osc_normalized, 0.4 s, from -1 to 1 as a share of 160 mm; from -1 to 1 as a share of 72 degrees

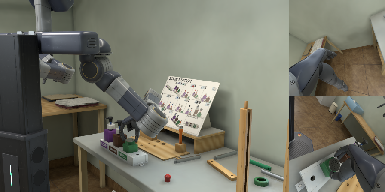R 352 -204 104, 2 1 -100, -1 100 1, 50, tips 15 13 124, 24 78 126, 6 78 126, -10 43 56, -22 42 51. L 543 457 329, 0 0 -100, -100 0 0, 96, tips 15 12 123, 21 -106 124, 4 -106 125, -13 -107 122, -28 -104 102. Base. Camera -936 -930 564, 88 44 -17, 45 -89 0

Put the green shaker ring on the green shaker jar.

[0.000, 0.002, 0.438, 0.000, 0.000, 0.000, -0.22, -0.001, 0.008, 0.000, -0.006, 0.001, 0.000, 0.000, 0.000, 0.000, 0.004, -0.005, 0.042, 0.005, -0.010, 0.041, 0.000, 0.000, 0.000, 0.000, 0.000, 0.000, -1.00, 0.000, 0.000, 0.000, 0.000, 0.000, 0.000, 0.000, 0.000, 0.000, 0.000, 0.000, 0.000, 0.000, 0.000, 0.000, 0.000, 0.000, 0.000]
